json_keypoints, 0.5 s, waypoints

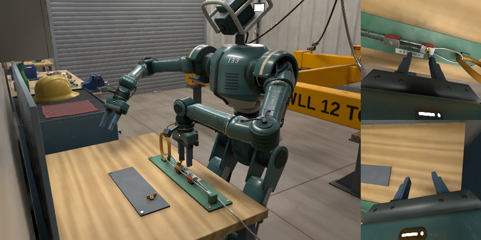R 535 -268 134, 60 13 -79, 22 -98 0, 54. L 378 87 60, 0 -1 -100, -8 -100 1, 44. Base. Camera 981 945 558, -54 -79 -31, -82 57 -2
{"right": {"points": [463.1, -283.3, 229.0, 526.7, -231.6, 133.9, 542.7, -303.8, 134.0]}, "left": {"points": [378.9, 89.0, 180.4, 375.8, 55.5, 60.9, 381.1, 119.4, 60.0]}, "base": [0.0, 0.0, 0.000]}

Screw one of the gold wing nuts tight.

{"right": {"points": [463.4, -282.0, 228.6, 527.1, -231.1, 133.0, 542.5, -303.5, 133.4]}, "left": {"points": [422.8, 95.4, 180.4, 419.2, 62.1, 60.9, 424.5, 125.7, 60.0]}, "base": [-0.6, 0.4, 0.000]}
